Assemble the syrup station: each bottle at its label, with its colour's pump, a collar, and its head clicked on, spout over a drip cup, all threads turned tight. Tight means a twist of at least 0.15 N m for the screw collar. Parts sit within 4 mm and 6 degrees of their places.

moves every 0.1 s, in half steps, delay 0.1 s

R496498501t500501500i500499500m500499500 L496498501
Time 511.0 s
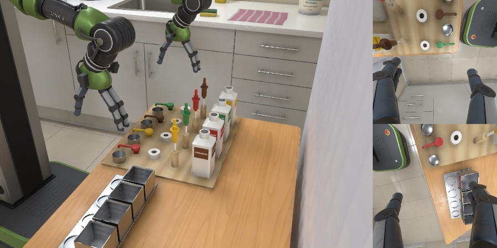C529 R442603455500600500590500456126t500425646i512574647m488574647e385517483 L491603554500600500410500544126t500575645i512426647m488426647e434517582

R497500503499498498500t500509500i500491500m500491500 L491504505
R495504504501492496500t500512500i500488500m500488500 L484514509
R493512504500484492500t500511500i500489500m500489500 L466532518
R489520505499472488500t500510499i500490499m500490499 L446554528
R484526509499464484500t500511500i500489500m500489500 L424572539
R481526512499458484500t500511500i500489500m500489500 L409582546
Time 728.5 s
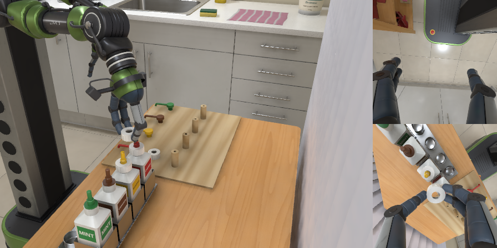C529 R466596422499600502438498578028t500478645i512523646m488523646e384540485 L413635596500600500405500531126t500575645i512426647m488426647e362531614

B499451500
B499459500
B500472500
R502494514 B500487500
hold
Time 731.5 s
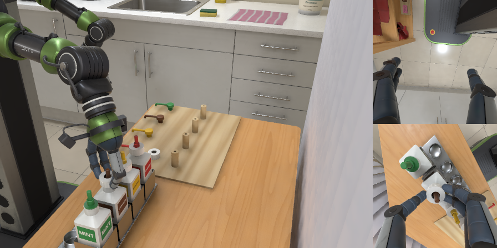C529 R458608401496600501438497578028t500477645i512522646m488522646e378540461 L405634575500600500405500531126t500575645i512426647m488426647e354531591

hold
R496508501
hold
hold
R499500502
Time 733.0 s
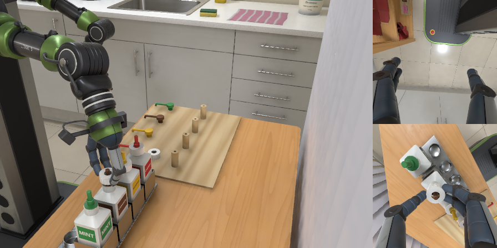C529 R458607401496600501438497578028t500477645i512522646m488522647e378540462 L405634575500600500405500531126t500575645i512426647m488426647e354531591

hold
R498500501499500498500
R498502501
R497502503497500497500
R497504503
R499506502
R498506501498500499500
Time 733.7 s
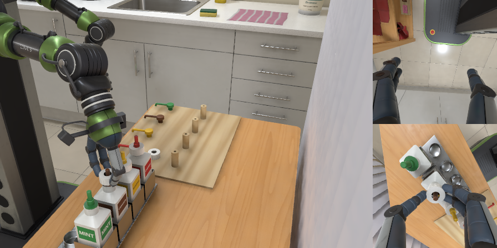C529 R458607401497600500438498578028t500477645i512522646m488522647e377540462 L405634575500600500405500531126t500575645i512426647m488426647e354531591

R498506501
R498506499
R498508499
R498508499
hold
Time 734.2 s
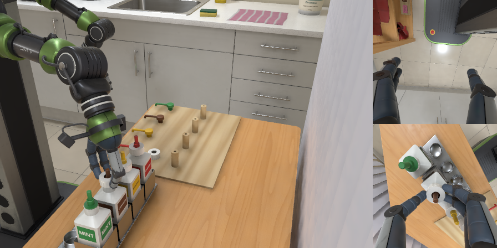C529 R458609401498600499438499578028t500477645i512522646m488522647e377540462 L405634575500600500405500531126t500575645i512426647m488426647e354531591

hold
hold
hold
R498498501500512500500t500514496i500489497m500488497
R498498501500526500500t500514495
R499498502500548500500
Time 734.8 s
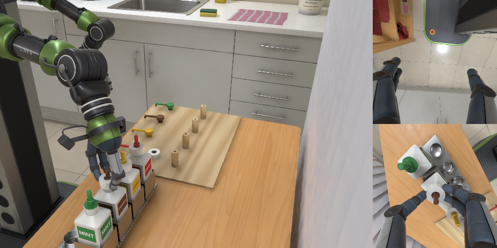C529 R458610401498600499439499579028t500477645i512522646m488522647e377540462 L405634575500600500405500531126t500575645i512426647m488426647e354531591

R499500502500568500500m500488496
R500502500500594500500
R499502498500616500500
R499500498502630499500
R498500499502636499500
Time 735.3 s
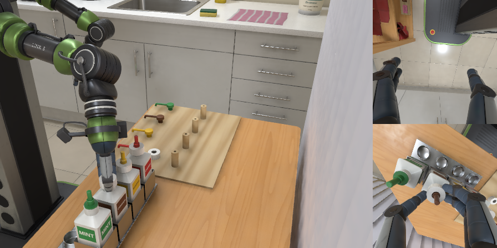C529 R458610401498600501476498597027t500478645i512522646m488522647e383538460 L405634575500600500405500531126t500575645i512426647m488426647e354531591

R498500499503638497500
R496500501503638495500
R496500501505638494500
R494500502503638495500
R497500503503638495500
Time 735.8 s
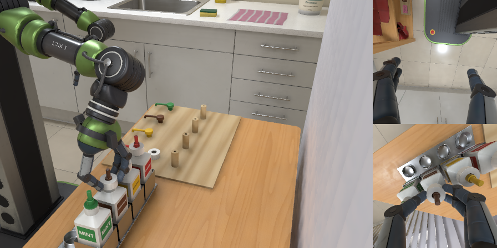C529 R457610401504600503571495570027t500478645i512522646m488522647e395533453 L405634575500600500405500531126t500575645i512426647m488426647e354531591

R497500503501638498500
R499500504502638499500
R499500504502638499500
R499500504502638499500
R499500504502638499500
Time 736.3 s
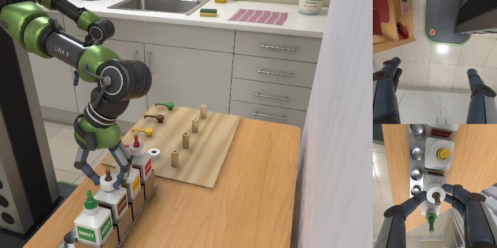C529 R457610401507600497598493482027t500478644i512523646m488522647e402528445 L405634575500600500405500531126t500575645i512426647m488426647e354531591

R501500504503638497500
R501498504501638498500
R501500502501638498500
R501500502501638498500
R501500502501638498500
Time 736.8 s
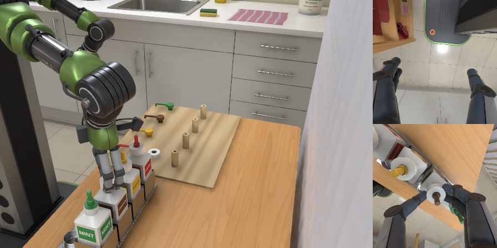C529 R458611401502600492542492410027t500478644i512523646m488522647e400527441 L405634575500600500405500531126t500575645i512426647m488426647e354531591

R501500502501640498500
R501500502501640498500
R500500500499640498500
R500500500499638498500
R500500500499638498500
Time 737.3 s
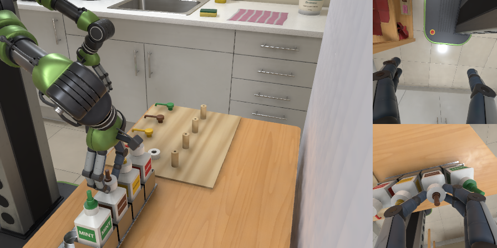C529 R458611401495600494450492414027t500478644i512523646m488522647e390533446 L405634575500600500405500531126t500575645i512426647m488426647e354531591

R500500500499638498500
R498500499498636499500
R498498499498622499500
R500498500498604499500
R500498500497578497500t500512497i500487496m500487496
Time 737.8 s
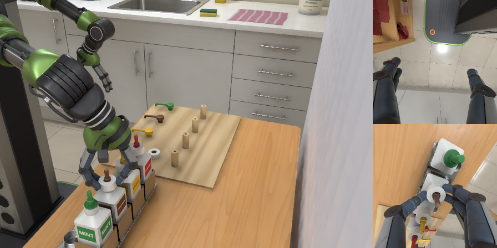C529 R458611401492600500401492490027t500478644i512523646m488522647e381538455 L405634575500600500405500531126t500575645i512426647m488426647e354531591

R500498500498554499500
R500500500498530499500
hold
hold
hold
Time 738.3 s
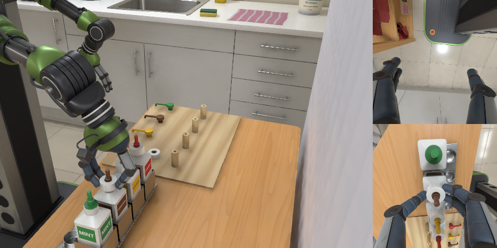C529 R458611401494600502404493528027t500477645i512522646m488522647e379539458 L405634575500600500405500531126t500575645i512426647m488426647e354531591

hold
R499498502500496500500t500510497i500491497m500490497
R499498502500492500500t500503499i500497499m500497499
R499498502500478500500t500499500i500501500m500501500
R498498501500464500500t500498500i500502500m500502500
R499498502501440502500t500497500i500503500m500503500
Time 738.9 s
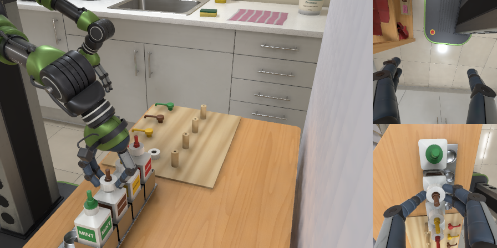C529 R458611401494600501403493524029t500476645i512523646m488523647e379539458 L405634575500600500405500531126t500575645i512426647m488426647e354531591

R499498502502420501500t500496500i500504500m500504500
R499498502502394499500m500504500
R499498502502374499500
R499498502501362498500t500499500
R501496504501356498500t500499500i500501500
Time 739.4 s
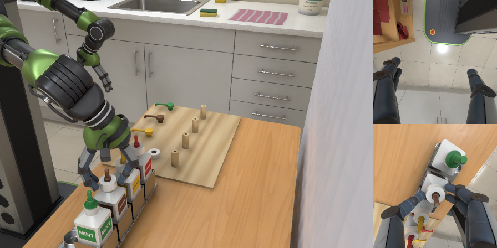C529 R458611401492600498403492476038t500472645i512527646m488527647e383537453 L405634575500600500405500531126t500575645i512426647m488426647e354531591

R499496504502354499500
R499496502502354499500
R497496503502354499500
R497496503502354501500
R495496504502354501500
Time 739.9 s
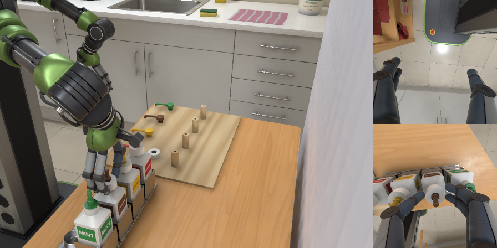C529 R458611401499600492478492403040t500471645i512528646m488528647e393532444 L405634575500600500405500531126t500575645i512426647m488426647e354531591

R497496503501354502500
R496498501501354502500
R497498503501354502500
R496498501501354502500
R496498501501354502500
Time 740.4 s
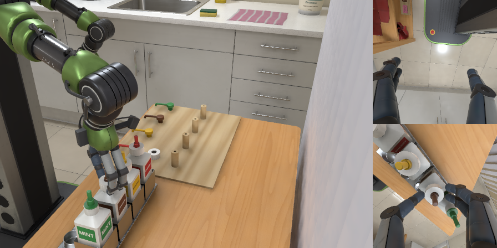C529 R458611401506600494571492430040t500471645i512528646m488528647e402527442 L405634575500600500405500531126t500575645i512426647m488426647e354531591

R496498501499354502500
R496498501499354502500
R498498501499354502500
R498496499498354501500
R498496499498354501500
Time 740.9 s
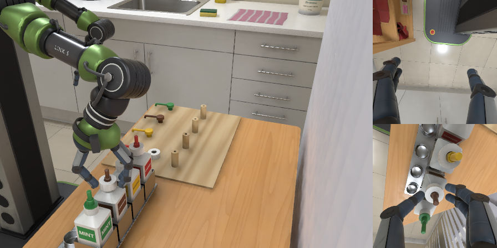C529 R458611401508600502597492524040t500471645i512528646m488528647e400530448 L405634575500600500405500531126t500575645i512426647m488426647e354531591

R498498499498354501500
R498498501498354501500
R500498500498354499500
R500498500498354499500
R500498500498356499500
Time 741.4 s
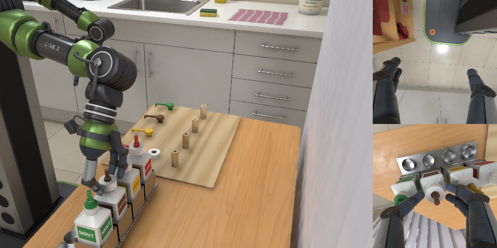C529 R458611401503600508540492591040t500471645i512528646m488528647e389536456 L405634575500600500405500531126t500575645i512426647m488426647e354531591

R502498499498372499500
R502498499499392496500
R500498500499422496500
R500498500499446496500
R498498501499470498500
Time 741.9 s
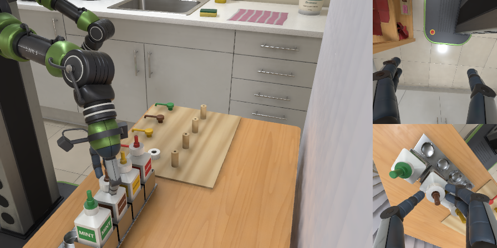C529 R458611401496600507449492586040t500471645i512528646m488528647e381539460 L405634575500600500405500531126t500575645i512426647m488426647e354531591

hold
hold
hold
hold
R498500501500504500500t500503500i500496500m500495499
R498500501500508500500t500504500m500494499
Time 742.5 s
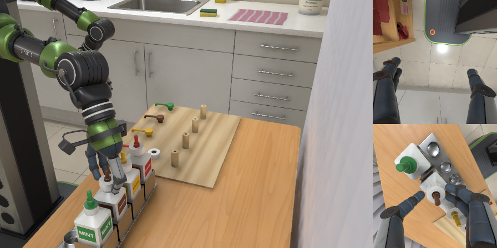C529 R458611401496600506438493578040t500471645i512528646m488528647e380539460 L405634575500600500405500531126t500575645i512426647m488426647e354531591

R498500501500518500500i500495500
R498500501500530500500t500504500i500496500m500495500
R498500501500550500500t500499500i500496500m500501500
R498500501500570500500t500502500i500499500m500499500
R496500501500594500500t500508497i500495498m500494498
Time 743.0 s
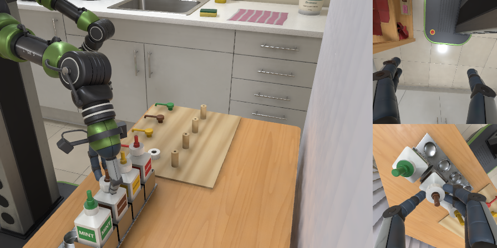C529 R458611401497600507451492587032t500474645i512523646m488523647e381539460 L405634575500600500405500531126t500575645i512426647m488426647e354531591

R496500501498614501500t500513496i500492497m500490497
R498498501498628501500t500510497i500493498m500492498
R498498499498634501500t500510497i500493498m500492498
R498496499498636501500t500511497i500492498m500491498
R496496501499638502500t500512496i500491497m500490497
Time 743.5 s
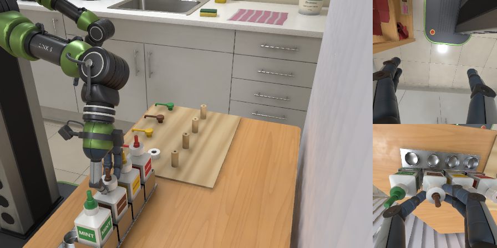C529 R457611401503600508524492597028t500477644i512522646m488522646e388537457 L405634575500600500405500531126t500575645i512426647m488426647e354531591

R497498503499638502500t500513496i500490497m500489497
R497498503499638502500
R497498503501636502500
R497498503501636502500
R499498502502636501500
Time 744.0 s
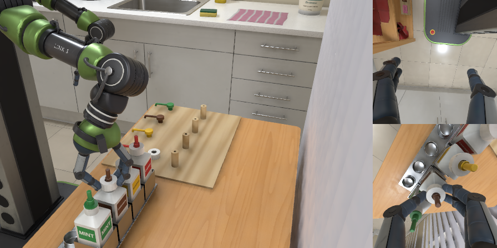C529 R457611401507600502593492536028t500477644i512522646m488522646e399531450 L405634575500600500405500531126t500575645i512426647m488426647e354531591

R499498502502636501500
R499498502502636499500
R499496502502638499500
R499498502500638500500
R499498502502638501500
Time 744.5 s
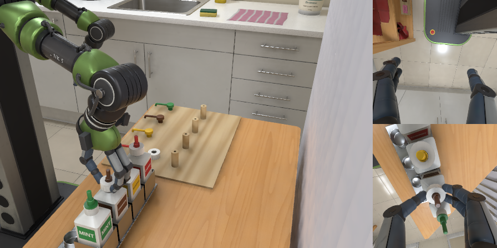C529 R458611401507600496588492454028t500477644i512522646m488522646e403526442 L405634575500600500405500531126t500575645i512426647m488426647e354531591

R499498502502636499500
R501498502502636499500
R501498502502636499500
R501498502502638499500
R499498502502638499500
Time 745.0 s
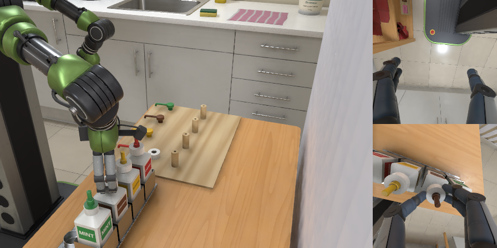C529 R458612401500600492504492400028t500477644i512522646m488522646e396529442 L405634575500600500405500531126t500575645i512426647m488426647e354531591

R499498502499638498500
R499498502499636498500
R501498502499636498500
R500498500499636498500
R500498500499634498500
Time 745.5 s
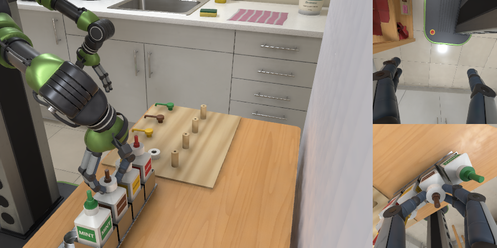C529 R458612401493600496421492440028t500477644i512522646m488522646e386536450 L405634575500600500405500531126t500575645i512426647m488426647e354531591

R500498500499622498500
R501498502499604496500
R501498502499578496500
R498498501498554499500
R500498500498530499500
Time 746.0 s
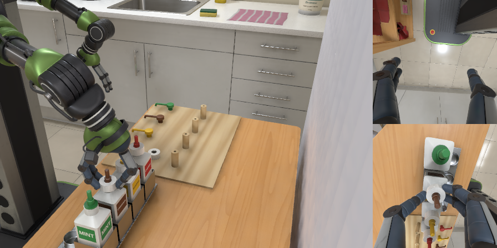C529 R458612401493600502401492515028t500477644i512522646m488522646e380539457 L405634575500600500405500531126t500575645i512426647m488426647e354531591

hold
hold
hold
hold
R499496502500496500500t500509497i500492498m500491497
R499496502500490500500t500503499i500497499m500497499
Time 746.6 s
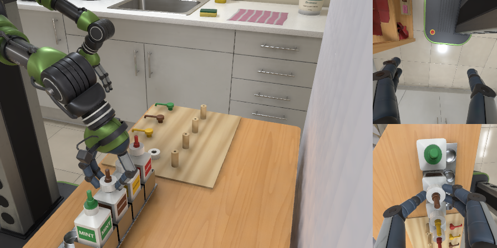C529 R458612401493600502404493528028t500477644i512522646m488522646e379539458 L405634575500600500405500531126t500575645i512426647m488426647e354531591

R499496502500478500500t500499500i500501500m500501500
R498496501500464500500t500498500i500502500m500502500
R499498502500442500500t500497500i500503500m500503500
R499498502502420499500i500503500m500503500
R499498502502394499500
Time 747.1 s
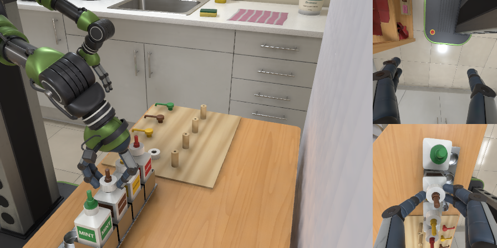C529 R458611401493600501401492511033t500474644i512524646m488524646e380539457 L405634575500600500405500531126t500575645i512426647m488426647e354531591

R499498502501374498500i500502500m500502500
R499498504501362498500t500499500i500502500m500502500
R501498504501356498500t500498501
R499496502502354499500
R497496503502354499500t500498501i500501501
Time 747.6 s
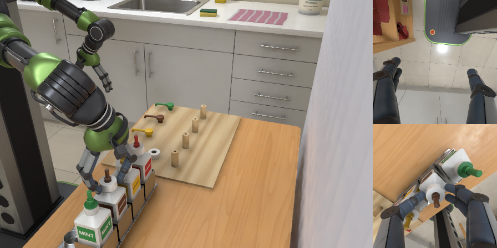C529 R458612401494600495426492433038t500472645i512527646m488527646e386535450 L405634575500600500405500531126t500575645i512426647m488426647e354531591

R497496503502354501500m500501500
R497496503502354501500
R497496503501354502500
R497496503501354502500
R497498503501354502500
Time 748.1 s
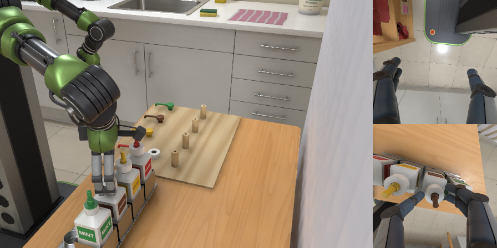C529 R458611401502600492518492402041t500471645i512528647m488528646e397529442 L405634575500600500405500531126t500575645i512426647m488426647e354531591

R495498504501354502500
R494498502501354502500
R496498501501354502500
R496496501501354502500
R498498499499354502500
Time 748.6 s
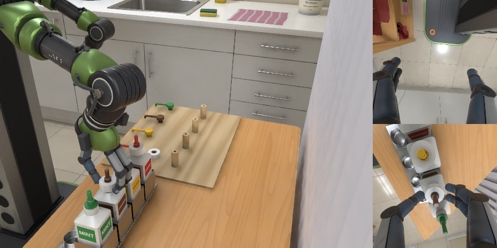C529 R457611401508600497593492464041t500471645i512528647m488529646e402527444 L405634575500600500405500531126t500575645i512426647m488426647e354531591

R498498499499354502500
R498498499499354502500
R498498501498354501500
R498498501498354501500
R498498501498354501500
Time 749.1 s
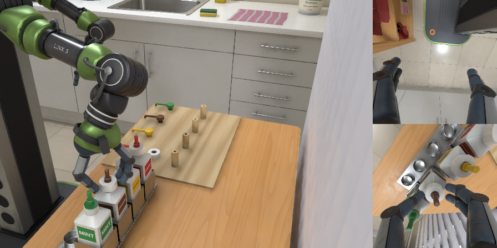C529 R458611401506600505580492560041t500471645i512528647m488529646e397532451 L405634575500600500405500531126t500575645i512426647m488426647e354531591

R500498500498354499500
R500498500498354499500
R500498500498356499500
R500498500497372497500
R499498498497392497500
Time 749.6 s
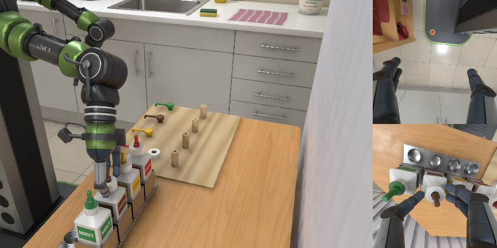C529 R458611401498600508491492599041t500471645i512528647m488529646e385538458 L405634575500600500405500531126t500575645i512426647m488426647e354531591

R499498498499422496500
R502498499499446498500
R500498500499470498500
hold
R498498501
